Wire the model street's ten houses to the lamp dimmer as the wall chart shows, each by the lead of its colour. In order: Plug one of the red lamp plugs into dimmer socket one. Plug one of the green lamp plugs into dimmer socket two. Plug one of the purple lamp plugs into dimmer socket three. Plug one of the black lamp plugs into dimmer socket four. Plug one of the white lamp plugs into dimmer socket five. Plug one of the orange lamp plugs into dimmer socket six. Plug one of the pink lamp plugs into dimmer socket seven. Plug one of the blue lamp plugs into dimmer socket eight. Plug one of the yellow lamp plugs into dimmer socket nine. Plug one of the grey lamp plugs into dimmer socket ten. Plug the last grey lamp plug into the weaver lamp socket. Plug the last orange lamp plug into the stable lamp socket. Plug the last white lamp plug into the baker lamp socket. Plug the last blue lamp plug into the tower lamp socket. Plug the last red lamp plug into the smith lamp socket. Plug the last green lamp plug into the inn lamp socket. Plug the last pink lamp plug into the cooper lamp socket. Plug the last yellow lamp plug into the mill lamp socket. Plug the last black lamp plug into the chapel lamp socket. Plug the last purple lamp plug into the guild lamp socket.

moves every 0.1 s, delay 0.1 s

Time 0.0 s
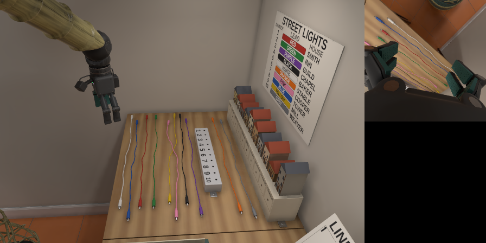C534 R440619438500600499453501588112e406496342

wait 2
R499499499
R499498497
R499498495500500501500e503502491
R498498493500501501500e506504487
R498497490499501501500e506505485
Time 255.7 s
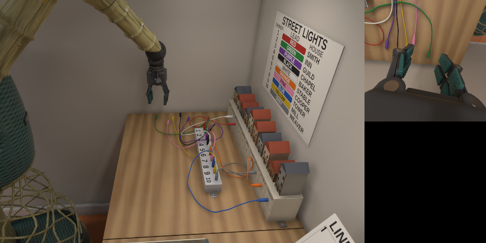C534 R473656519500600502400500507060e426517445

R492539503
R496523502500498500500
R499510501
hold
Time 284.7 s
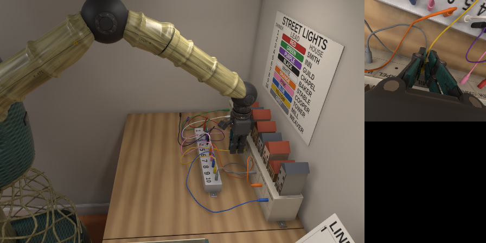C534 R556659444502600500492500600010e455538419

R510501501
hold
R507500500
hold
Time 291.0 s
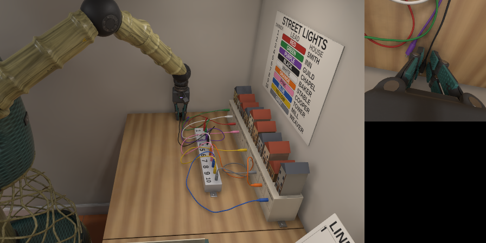C534 R501676527500600503400500498018e442542452

hold
hold
hold
hold
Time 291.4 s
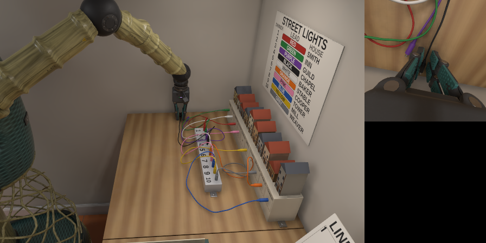C534 R501676527500600503400500498011e442542452

R500500500
hold
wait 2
R500493500
R500484499
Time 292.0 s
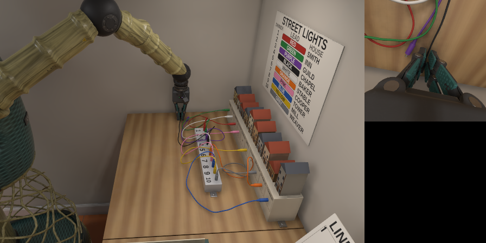C534 R501676527500600503400500498010e442542451

R501467496500502500500
R503453492500504501500
R506443487500508501500
R508439482500511501500
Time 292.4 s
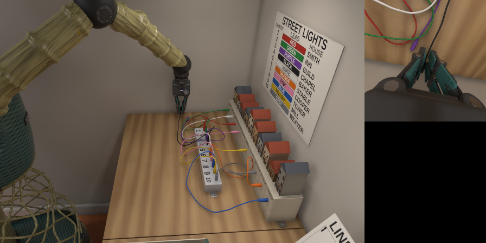C534 R502660525500600503400500502010e438531446

R511440478500512500500
R513446472499514500500
R519463461499518501500
R525481450500522501500
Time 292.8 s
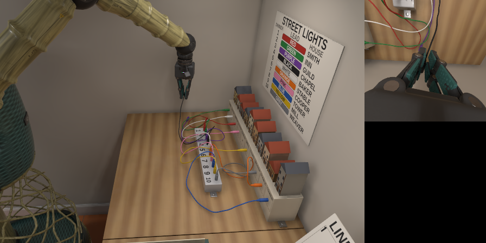C534 R508635514501600503403501523010e432518436

R529494442500524501500
R531498439499525501500
R530500438499525500500
R530501439499525500500
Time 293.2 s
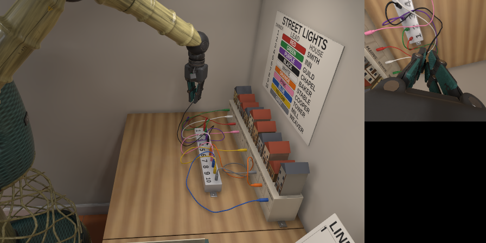C534 R520632488501600503417499556010e434514425

R531500438499525500500
R531500438499525500500
R531500437499525500500
R531501437499525500500
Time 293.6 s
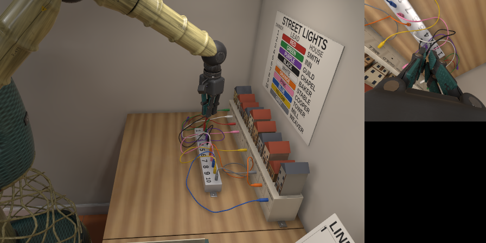C534 R533633461502600502444499583010e438514416

R530504439499525500500
R527510444499523500500
R523524455499520499500
R517540467499516499500
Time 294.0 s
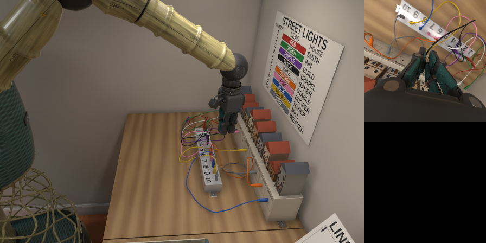C534 R545636435502600501477499597010e444519409

R510550480499511500500
R505549489500507500500
R502536495
R500521499500501499500
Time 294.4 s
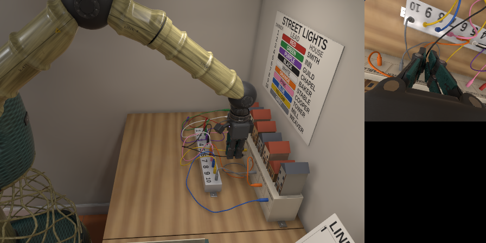C534 R549656426502600500492500600010e452529409

R499508501
R499502501
hold
hold
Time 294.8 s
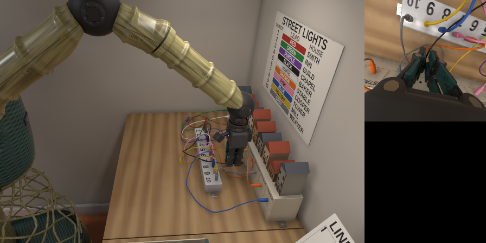C534 R549660426503600500492500600010e452530409

hold
hold
R500499501
R499499502
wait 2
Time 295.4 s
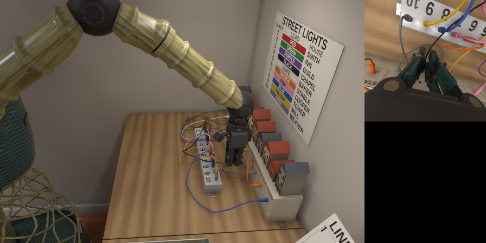C534 R549659427502600500492500600010e452530409

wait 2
R502500501
R505500501
R506500502
R505500502
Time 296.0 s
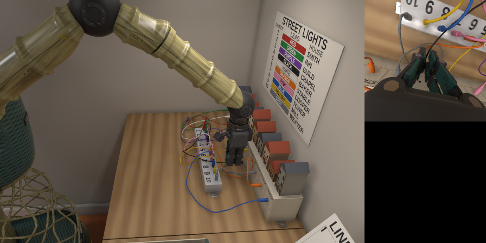C534 R551659427502600500492500600010e453531409

R504499502500500499500
R505499502
R506499502
R506500502
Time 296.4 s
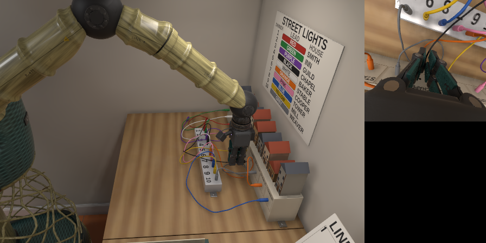C534 R553659428503600500492500600010e454533410

R505500502
R504499502
R505499501
R506500501
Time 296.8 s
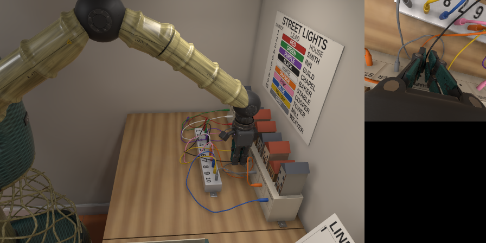C534 R555659429503600500492500600010e455535410

R506501500
R507501500
R508501500
R509501501
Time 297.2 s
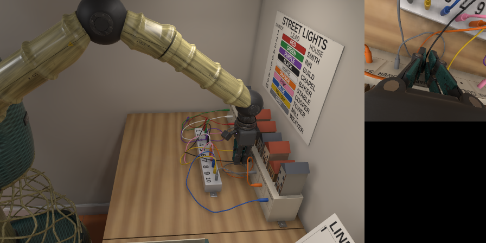C534 R557659429502600500492500600010e456536410

R509501501
R507501500
hold
hold
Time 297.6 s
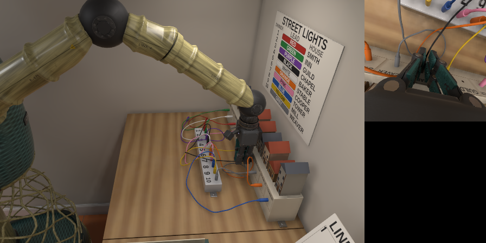C534 R558659429502600500492500600010e457538410

R503500500
R501500500500500498510
R500500500500500498509
R500499500500500499500
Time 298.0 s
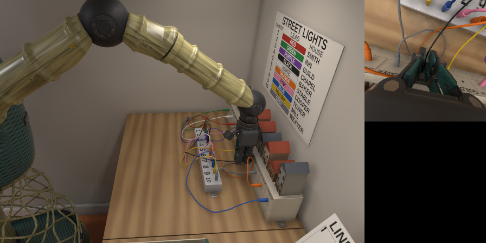C534 R558659429503600500492500600014e456537410

hold
hold
R499495500
R497489500
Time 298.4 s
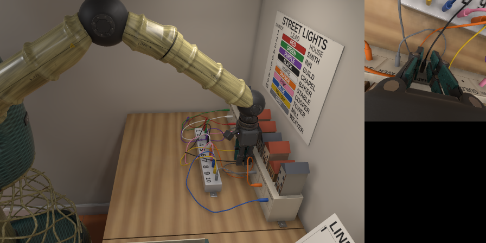C534 R558659429503600500492500600019e456536410

R493476500
R489465501
R486455505500497500500
R484452512500494500540
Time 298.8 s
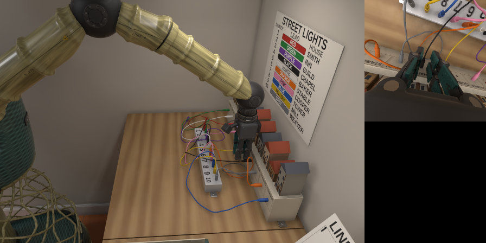C534 R555647429504600501492500600019e450526409

R481461526500489500540
R478475541500485501540
R474489551499482501530
R473496556499480500500
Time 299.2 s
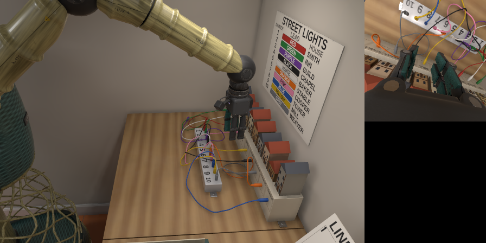C534 R546633442503600501474500596061e441518414

R471499558500479500500
R470499558500479500500
R470499559500478500500
R470499560501478501500
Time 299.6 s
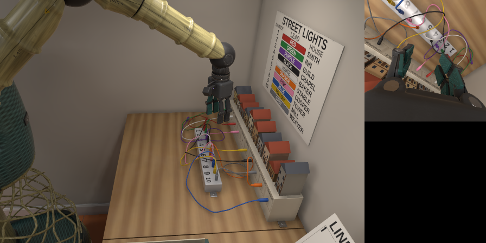C534 R534632468503600501445501583061e436516424

R470499559501479501500
R471500557501479500500
R472503556500479500500
R473507553500481500500
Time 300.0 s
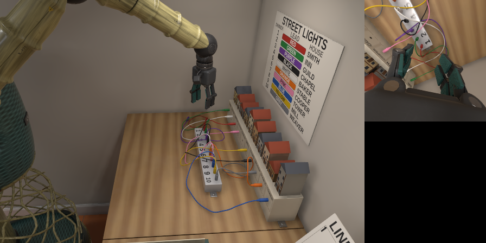C534 R521633493502600502421501561061e433517433

R478521545501483500500
R483536535501485500500
R487552526501487501500
R490560520500489500500
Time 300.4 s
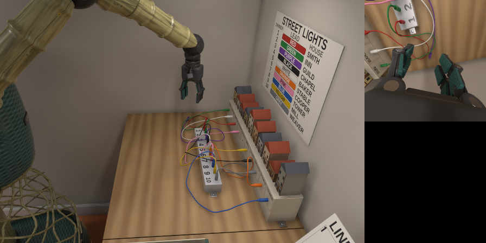C534 R513644512502600502408501539061e436526442

R492558515500492500500
R495549511501495500500
R498534505
R499520501501499499500
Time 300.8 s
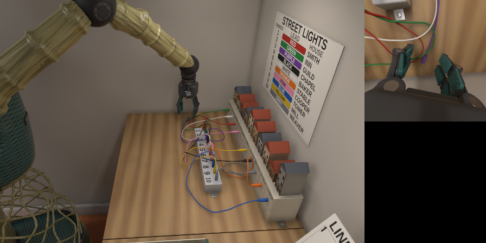C534 R510667518500600502404500529061e442538448

R500508500
R500502500500500500500
R500500500
hold
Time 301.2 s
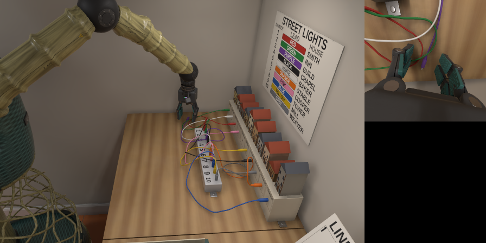C534 R510671518501600502404500528061e442539448

hold
R501500508500500500460
R504501516500500500460
R506502524500500500461
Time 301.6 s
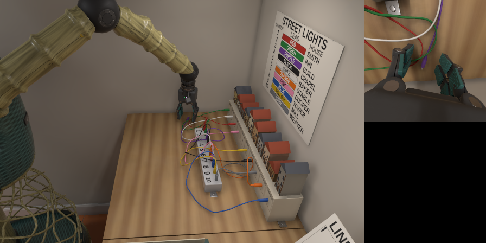C534 R510671520501600503404500528047e442541450

R507502528
R505502525
R504502518
R502501509
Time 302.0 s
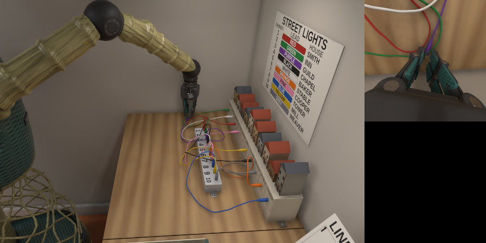C534 R513672531501600502404500528017e443549456

hold
hold
R500500500
hold
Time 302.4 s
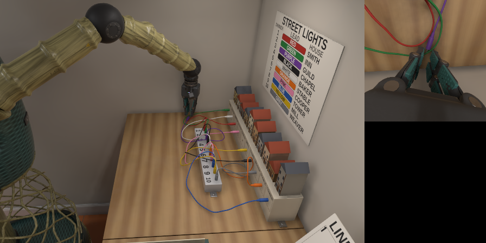C534 R513672532501600503404500528017e443549457

hold
hold
R500500499
hold
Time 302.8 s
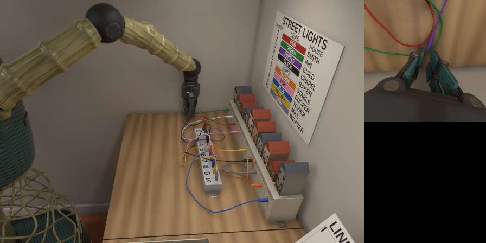C534 R513672532501600503404500528017e443549457

hold
hold
R500500501
R500501501
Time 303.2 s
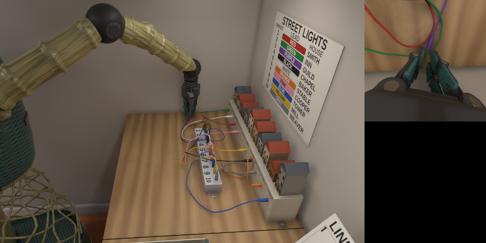C534 R513672532501600503404500528017e443549457

R500502501
R500503501
R500505501
R500506500
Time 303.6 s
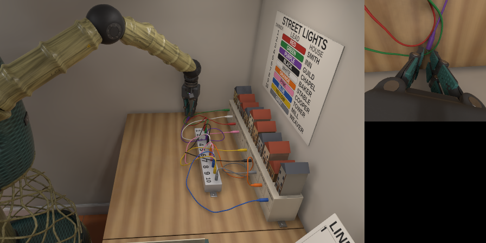C534 R513674533501600503404500528017e443551457

R500506500
R499505500
R499505500
R500500500
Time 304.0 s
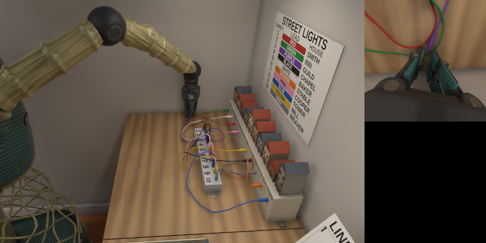C534 R514675533501600503404500528018e444552458

hold
hold
hold
hold
hold
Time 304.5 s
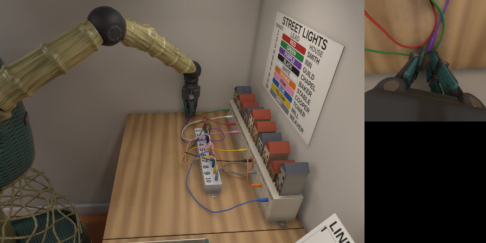C534 R514675533501600503404500528017e444551457

R499500500
R499499499
R496499491
R494500482
R493500478
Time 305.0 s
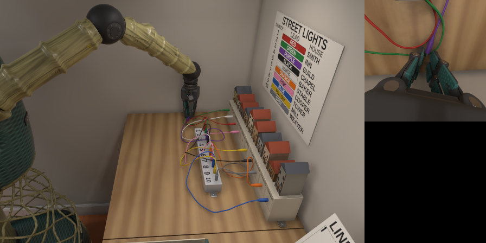C534 R512675529501600503404500528017e443548455

R494499478
R494500478
R494500480
R496500487
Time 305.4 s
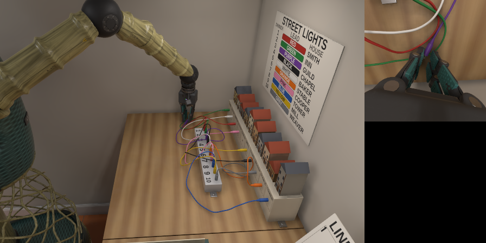C534 R509675519501600503404500528017e443542450

R498500496499501500483
R500500500
R500500501500500500500
hold
